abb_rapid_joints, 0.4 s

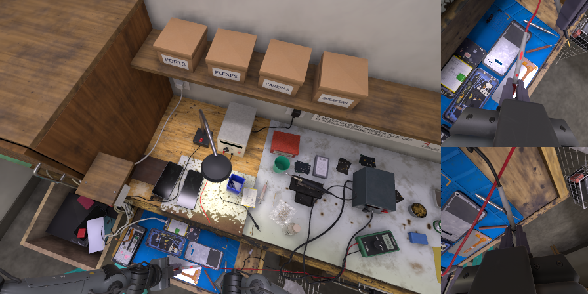R joints -17 18 -57 90 -21 -63 130, 49 -2 787, -19 16 -97, -79 -62 6, 11. L joints 34 49 -120 98 0 -16 24, 139 173 797, 0 -45 -89, -100 -4 2, 11. Torso joints 639. Base. Head -6 66. Camera 219 -6 1749, 41 -4 -91, -10 -99 0
T_ROB_R: MoveAbsJ [-16.6,17.5,-56.8,89.6,-21.4,-62.7,130.0], vmax, fine, tool0;
T_ROB_R: g_MoveTo 11.1;
T_ROB_L: MoveAbsJ [34.0,49.2,-120.0,97.7,0.0,-15.8,23.8], vmax, fine, tool0;
T_ROB_L: g_MoveTo 11.1;
Set_torso [638.7];
Set_base [0.0,0.0,0.0];
Set_head [-5.8,66.0];

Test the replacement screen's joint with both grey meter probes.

T_ROB_R: MoveAbsJ [-13.7,17.6,-49.9,84.7,-50.6,-61.7,119.0], vmax, fine, tool0;
T_ROB_R: g_MoveTo 0.0;
T_ROB_L: MoveAbsJ [33.9,49.3,-120.0,97.6,0.0,-15.6,23.8], vmax, fine, tool0;
T_ROB_L: g_MoveTo 0.2;
Set_base [0.0,-0.1,0.0];
Set_head [-5.6,65.9];
